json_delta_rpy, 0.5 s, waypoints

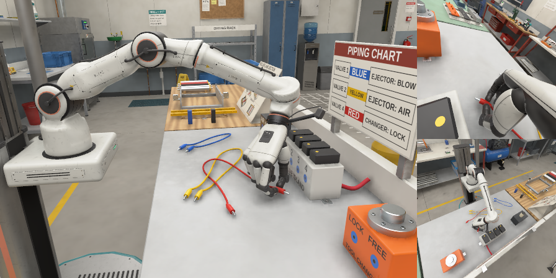R 714 -263 11, 17 -4 -98, -76 -64 -10, 0, tips 24 52 153, 26 80 155, 9 62 99, -14 57 88, -30 56 80. Base. Camera 462 -1025 460, 7 94 -34, 100 -9 -3

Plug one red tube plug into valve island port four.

{"arm": {"position": {"x": -11.4, "y": -0.5, "z": 17.1}, "rotation": {"roll": 0.0, "pitch": 0.1, "yaw": -0.1}, "thumb": {"thumb_x": 4.0, "thumb_y": 23.1, "thumb_z": -12.6}, "index": {"index_x": 5.0, "index_y": -23.0, "index_z": -12.9}, "middle": {"middle_x": 0.1, "middle_y": 0.6, "middle_z": -7.6}, "ring": {"ring_x": 0.2, "ring_y": 1.4, "ring_z": -6.8}, "little": {"little_x": -0.2, "little_y": 1.8, "little_z": -5.8}}}
